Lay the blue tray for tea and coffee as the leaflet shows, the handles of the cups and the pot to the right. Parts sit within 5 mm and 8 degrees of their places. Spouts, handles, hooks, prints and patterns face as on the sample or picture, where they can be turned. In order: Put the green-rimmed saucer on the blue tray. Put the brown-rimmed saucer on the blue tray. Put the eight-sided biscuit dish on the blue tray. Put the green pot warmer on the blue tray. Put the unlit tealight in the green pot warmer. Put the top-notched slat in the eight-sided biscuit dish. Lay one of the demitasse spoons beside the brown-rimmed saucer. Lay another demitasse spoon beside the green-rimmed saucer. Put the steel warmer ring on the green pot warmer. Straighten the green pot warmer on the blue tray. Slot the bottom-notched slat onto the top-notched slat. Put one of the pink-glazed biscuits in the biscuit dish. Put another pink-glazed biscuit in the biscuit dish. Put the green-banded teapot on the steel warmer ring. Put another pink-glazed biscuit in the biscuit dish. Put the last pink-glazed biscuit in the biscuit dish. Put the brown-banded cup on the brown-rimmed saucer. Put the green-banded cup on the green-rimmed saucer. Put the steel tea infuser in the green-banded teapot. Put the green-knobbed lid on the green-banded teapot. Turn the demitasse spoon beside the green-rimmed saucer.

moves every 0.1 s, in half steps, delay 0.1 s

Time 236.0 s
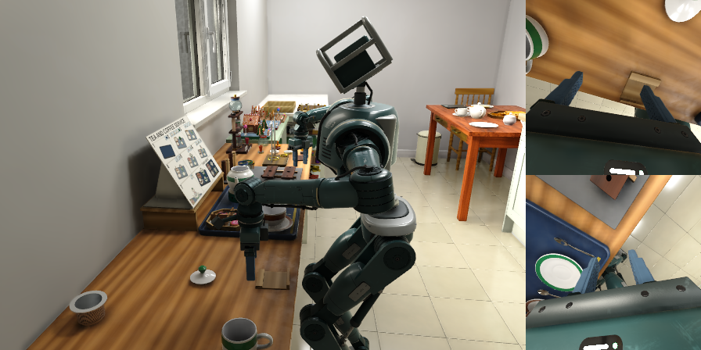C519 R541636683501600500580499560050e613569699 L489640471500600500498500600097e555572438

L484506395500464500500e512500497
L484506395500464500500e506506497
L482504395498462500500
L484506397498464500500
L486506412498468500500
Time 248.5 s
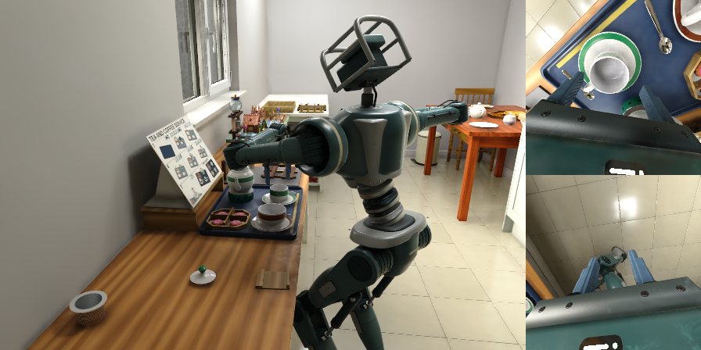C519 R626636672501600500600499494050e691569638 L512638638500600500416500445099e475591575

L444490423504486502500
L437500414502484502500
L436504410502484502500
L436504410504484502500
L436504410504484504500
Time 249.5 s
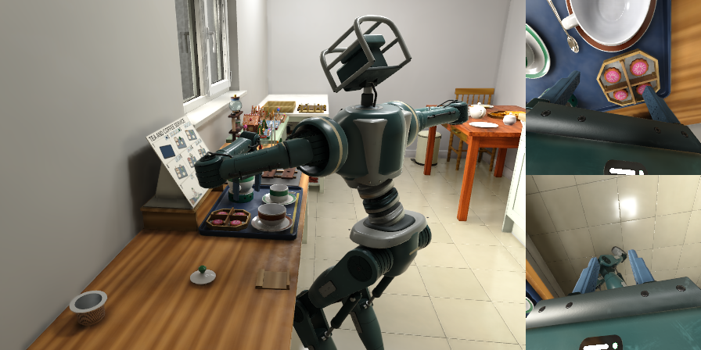C519 R626636672501600500600499494050e691569637 L479636592492600506435500424106e459588521

L436504410502484504500
L436502410502484504500
L436502410502484504500
L436504410502484504500
L434504410502482504500
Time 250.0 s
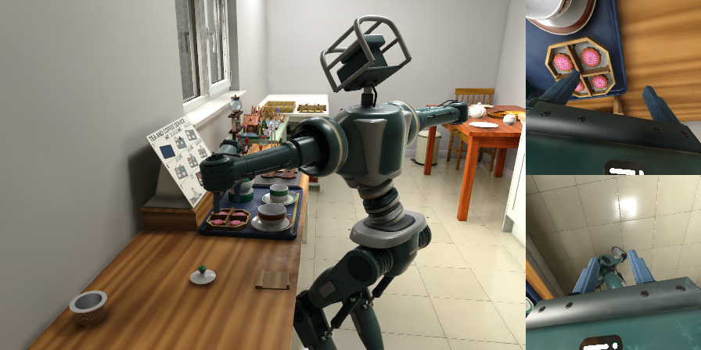C519 R626636671501600500600499494050e691569638 L462637567488599507447500415106e468579491

L434502408501482506500
L434502408501484506500e554466436
L436502410504484504500
L436502410504484504500
L434502408502484504500
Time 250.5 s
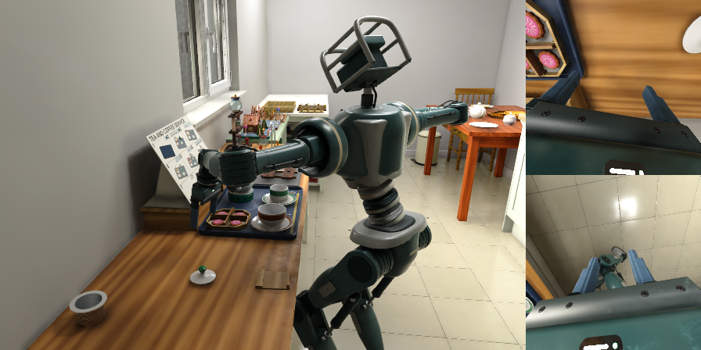C519 R626636672501600500600499494050e691569637 L445638542483598508461500408106e482569472

L434502408499484506500
L436504408499484506500e531488477
L436504410501484506500e526494481
L434502410501482506500e518498488
L436502408502482504500
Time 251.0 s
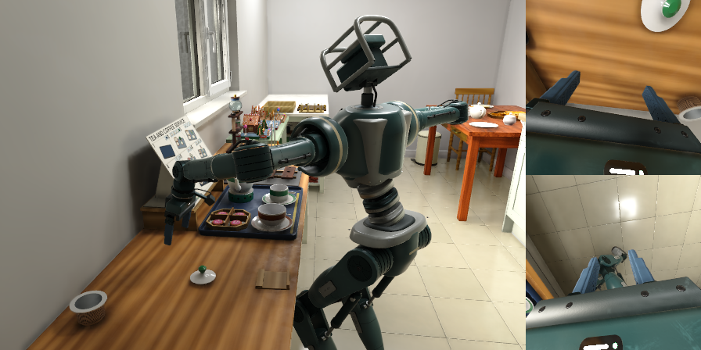C519 R626636671501600500600499494050e691569638 L428639517477597506476500403106e492564465

L436502408502484504500
L436502408499484506500
L436502408499484506500
L434502410499484506500
L434502410499484506500
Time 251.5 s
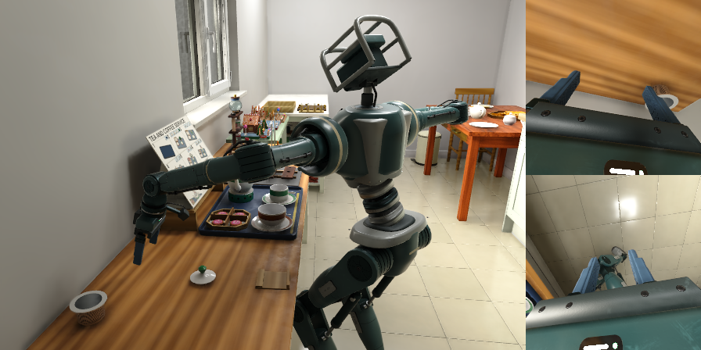C519 R626636672501600500600499494050e691569638 L411639492472596503491500400106e493564465

L436504410499484506500e474522515
L436504408499484506500e472528519
L436502408499484506500
L438502410499484506500
L446504423500486504500
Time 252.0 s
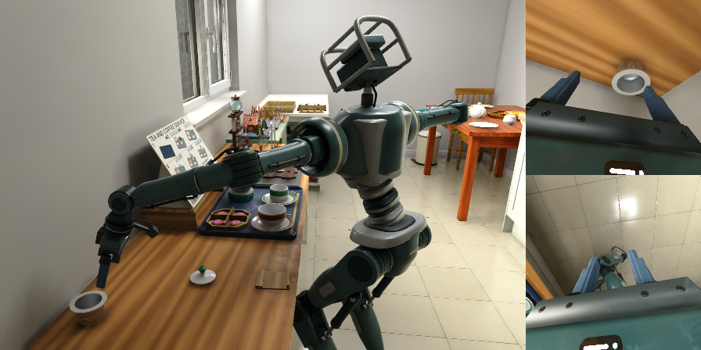C519 R626636671501600500600499494050e691569637 L393640468468595499506500400106e485569470

L457504441500488504500
L473502469
L491502491
hold
L500500500
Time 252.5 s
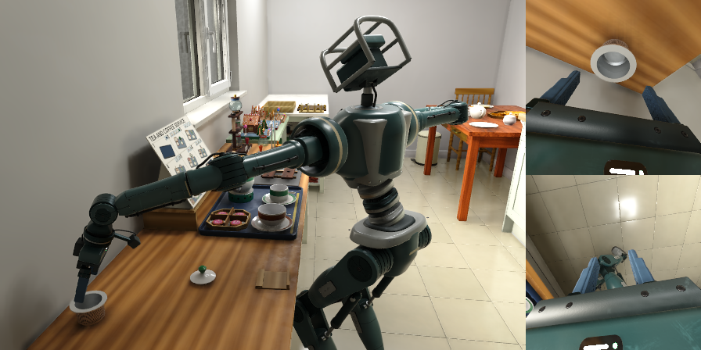C519 R626636672501600500600499494050e691569637 L386641457466594497512501401106e475575479

hold
L500502500
L498516504
L495530506
L496538504498500500500
L498540502
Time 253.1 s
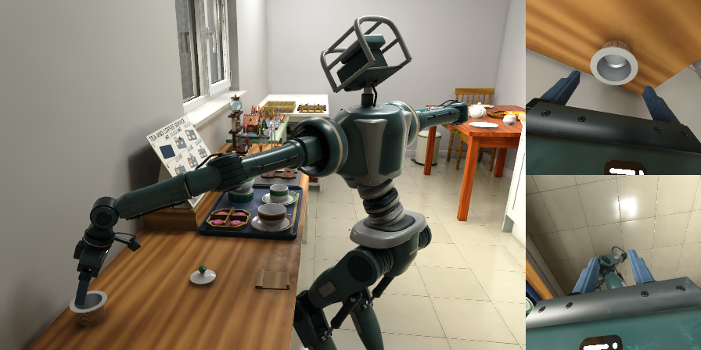C519 R626636672501600500600499494050e691569637 L386644458466594497512501401106e474576481

L498536502
L498530500
L500524498
L500518500
L500510500
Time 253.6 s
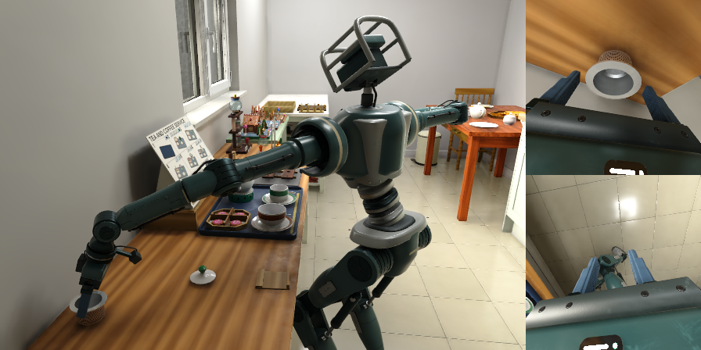C519 R626636672501600500600499494050e691569637 L385653458466594496513500401106e471580485

hold
hold
hold
L500500500500500500475
hold
hold
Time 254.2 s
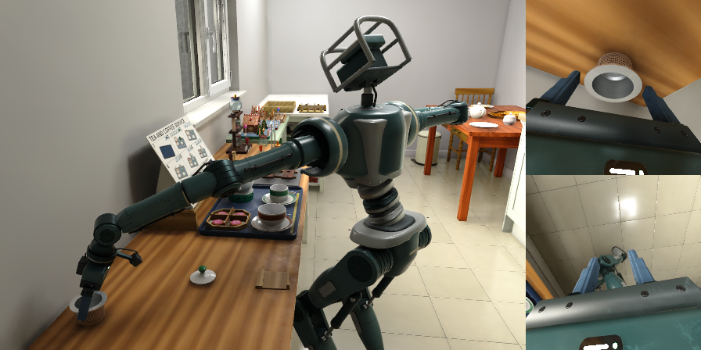C519 R626636672501600500600499494050e691569637 L385654458466594496513500401103e471581486

hold
hold
hold
hold
L500500500500500500490
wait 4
L502474502
L503448506
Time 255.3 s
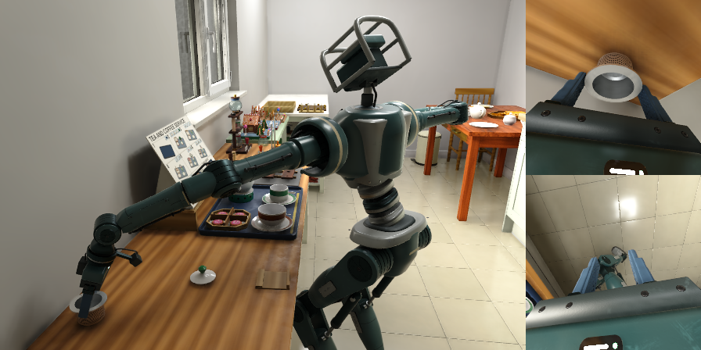C519 R626636672501600500600499494050e691569638 L385654458466594496512500401087e471581486

L511434523
L521436543
L529444564
L537456581
L542466593
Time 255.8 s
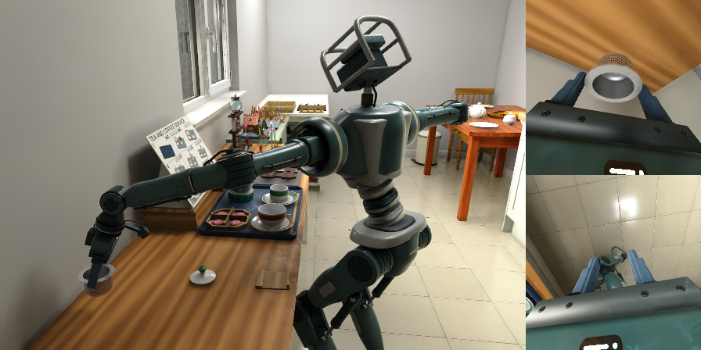C519 R626636671501600500600499494050e691569638 L390638469466594495513499401087e481571473

L543472598e527490477
L543476598
L543476598
L545476598
L545476596
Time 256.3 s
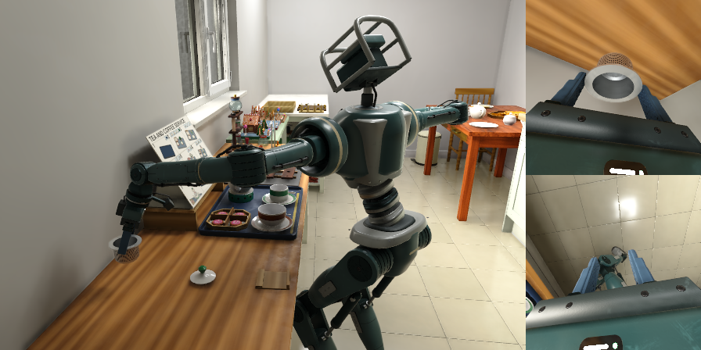C519 R626636672501600500600499494050e691569638 L401630494465594495513499401087e488568468

L543476596
L543476598
L543474598
L543474596
L543474596
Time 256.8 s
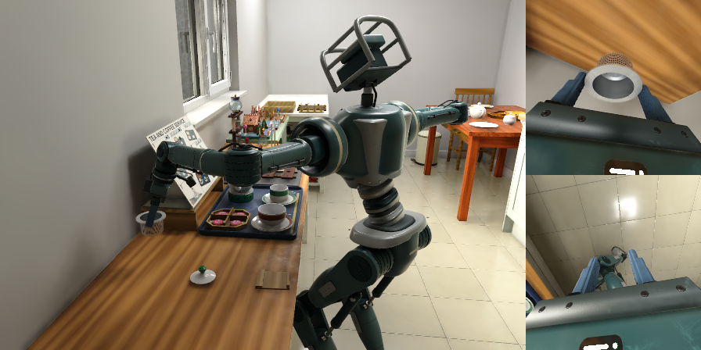C519 R626636672501600500600499494050e691569638 L413623520466594495513499401087e485568470

L543476596
L543474596
L543474596
L543474596
L543476598
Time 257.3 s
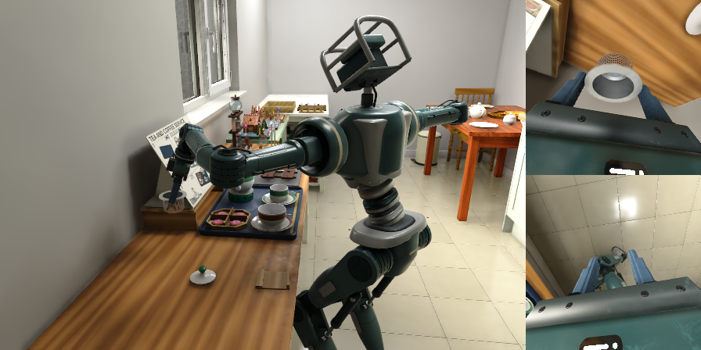C519 R626636671501600500600499494050e691569638 L425616546466594495513499401087e475572480

L543480598e453516573
L543484598e457514578
L543490598e460510586
L543496598e466512589
L545496598e473514598
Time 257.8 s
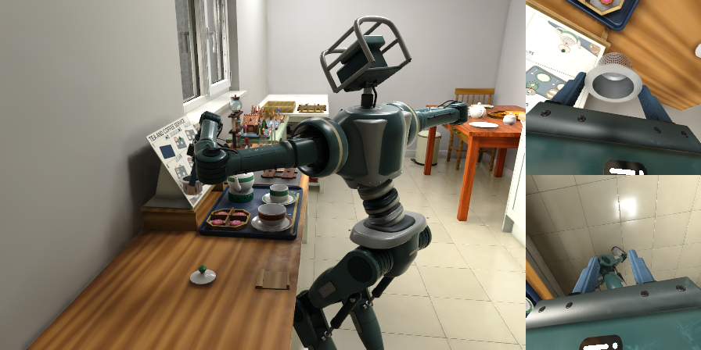C519 R626636672501600500600499494050e691569638 L436612572466594495513499401087e463577500

Re500494500 L545498598e479508598
L545500598e485492597
L545498598e489470591
Re500500500 L545496598502502500500e497454592
L543498598e506454591
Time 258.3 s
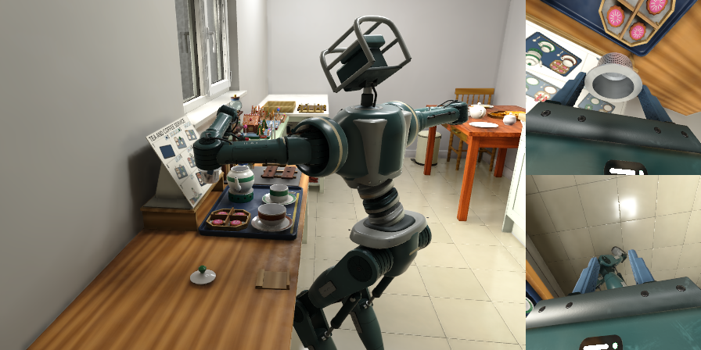C519 R626636672501600500600499494050e691569638 L448611599466594495513499401087e457575527

L543498598e513464596
L543498598e521482601
L545496598e529474600
L545498598e535474595
L545498598
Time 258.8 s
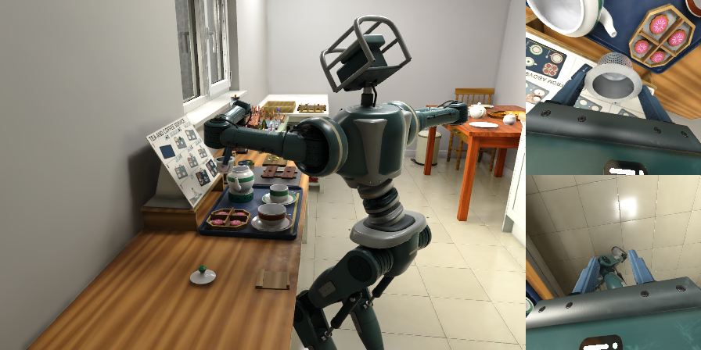C519 R626636672501600500600499494050e691570637 L459611626466594495512499401087e462566553

L543502598
L540504589
L536508575
L524514551
L513516530
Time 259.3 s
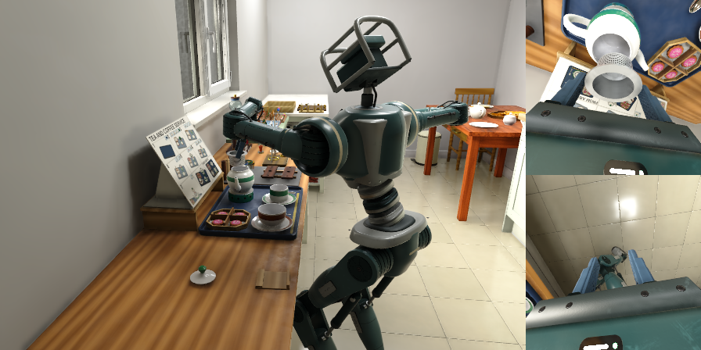C519 R626636672501600500600499494050e691570637 L470612649466594495512499401087e474565577

L503512512
hold
L500500498
hold
L502500500
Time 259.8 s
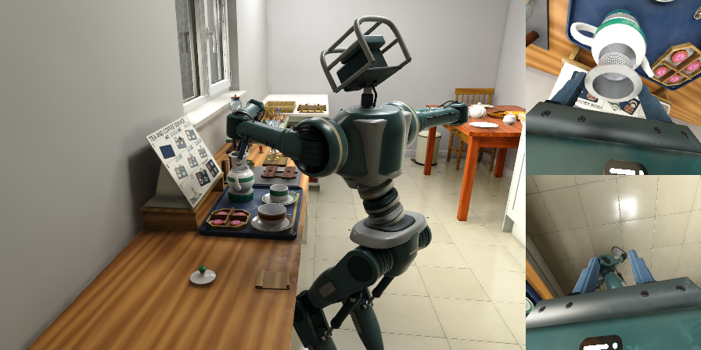C519 R626636672501600500600499494050e691570637 L471614651466594496512500401087e477566580

L504510498
L506520497498500500500
L502530496
L502534498
L500538498
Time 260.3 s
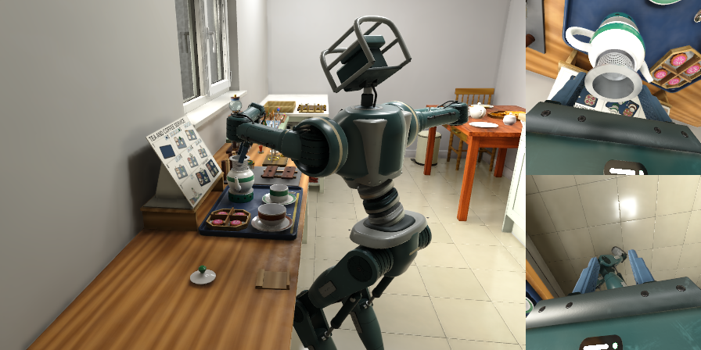C519 R626636672501600500600499494050e691570637 L472619651466594495512499401087e477568580

L500538500
L500532500
L502528500
L502520500
L500516500
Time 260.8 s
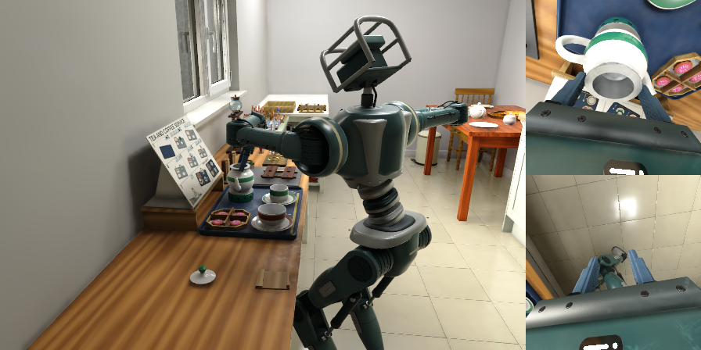C519 R626636672501600500600499494050e691570637 L472628651466594495512499401087e477573580

hold
hold
hold
L500500500500500500512
hold
hold
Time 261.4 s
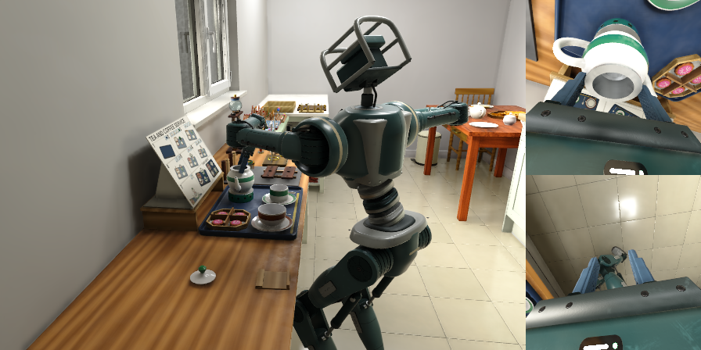C519 R626636672501600500600499494050e691570637 L472629651466594495512499401091e477574580

hold
hold
hold
L500474500
L500448498500500500460
L499440488500500500460
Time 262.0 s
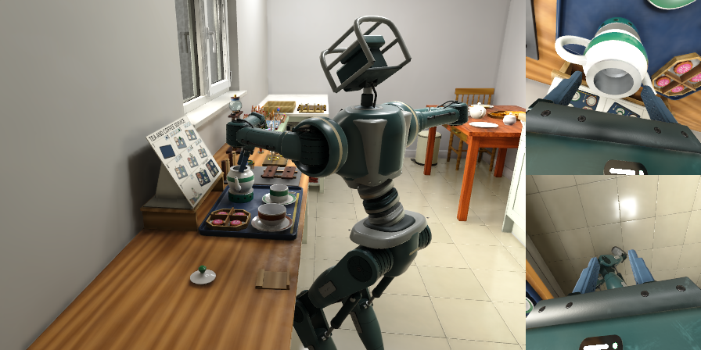C519 R626636672501600500600499494050e691570637 L472626651466594495512499401099e477573580

L497448471500500498460
L490470447500500496460
L487490424501500494465
L487506406501498494500
L486512398501498494500
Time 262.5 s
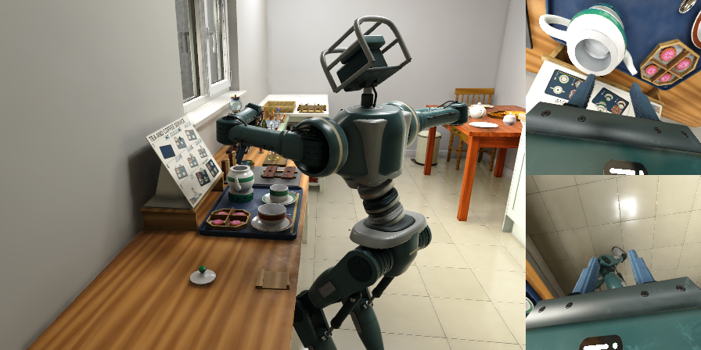C519 R626636672501600500600499494050e691570637 L470617638469595496512500401054e469568570

L486516396499500492500
L486518396499500492500
L486518398499500492500
L486518398501500492500
L486520398501500492500
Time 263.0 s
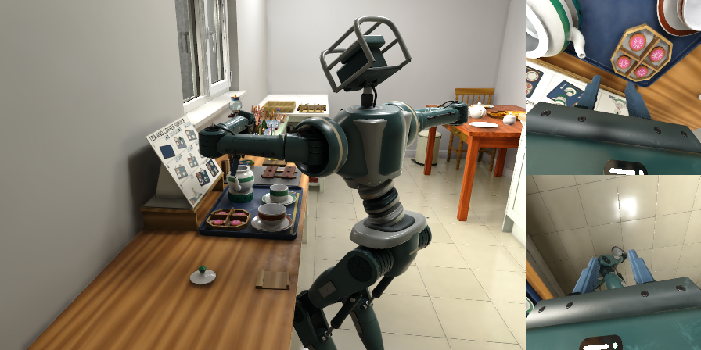C519 R626636672501600500600499494050e691570637 L466621610475597497512500401042e459571543

L486520396499498494500
L486520398499498494500
L486520398499500492500
L486518398499500492500
L486518398501500492500
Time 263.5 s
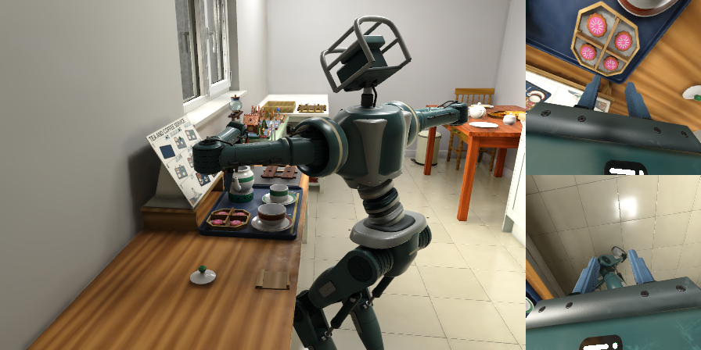C519 R626636672501600500600499494050e691570637 L463626582481598497512499401042e459574513

L486520398501500494500
L486520398501500494500
L486520398499500494500
L486518398499500492500
L486518398501500492500
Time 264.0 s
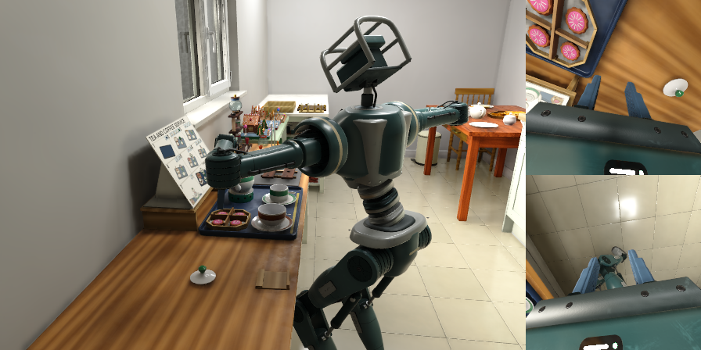C519 R626636672501600500600499494050e691570637 L459631554487599498512499401042e472574483

L486518398501500494500e578494420
Re500494500 L486520398501500494500e578496433
L486520398501498492500e577496444
L484518395499498492500e572492454
L486518398499500494500e567492463
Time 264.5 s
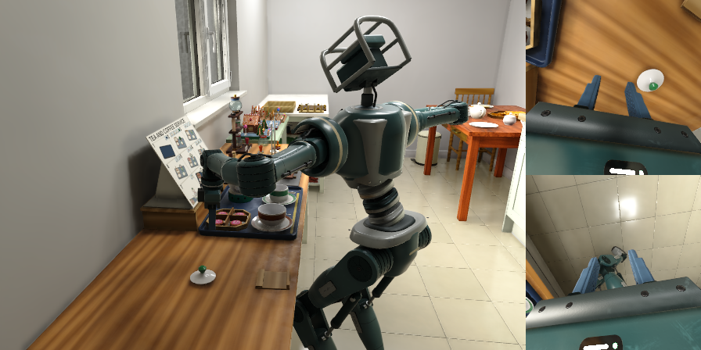C519 R626636671501600500600499494050e691569637 L456637526494600499513500401042e494572463

L485522400501500494500e562492469
L487526404501500494500e551494478
L489526418500500496500e534496488
L491526439498500496500e523500491
L494516467e511500495
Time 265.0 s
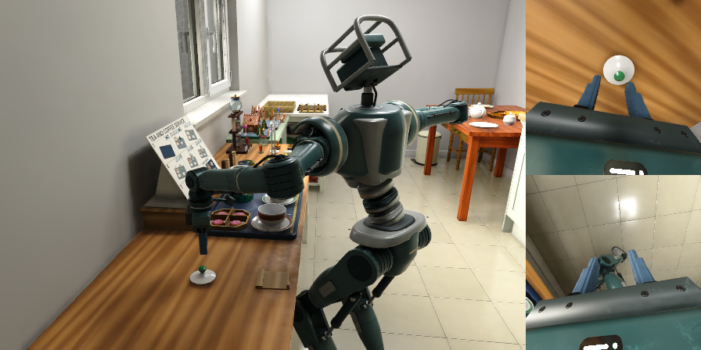C519 R626636672501600500600499494050e691569638 L453643502500600500513500401042e509570456

L499506490
L500498500
hold
L500502500
L498516502
L496530504502502500500
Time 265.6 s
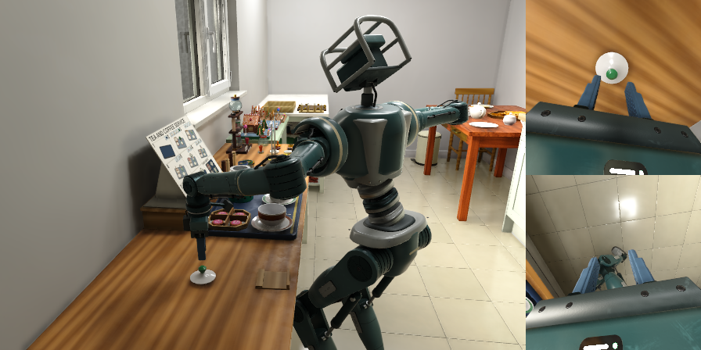C519 R626636672501600500600499494050e691569638 L452644499500600499513499401042e510570456

L494538501
L496540500
L500536500
L502530500
L500522500
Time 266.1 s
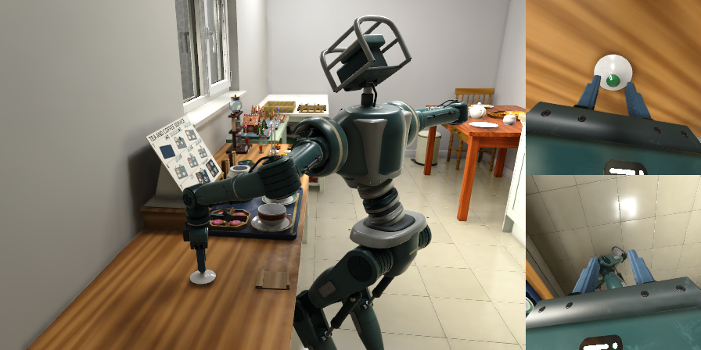C519 R626636672501600500600499494050e691569638 L451654499500600500512500401042e506571457

L498516500
L500510500
hold
hold
hold
